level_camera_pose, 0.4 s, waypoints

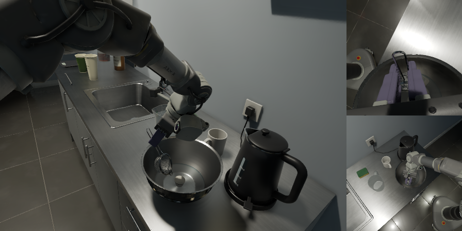R -31 392 524, -45 88 16, 33 0 94, 17. Camera 566, 3 49 87, 100 -6 0
R492598381455588516533500594017

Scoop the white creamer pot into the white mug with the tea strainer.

R493600381455588516533500594000
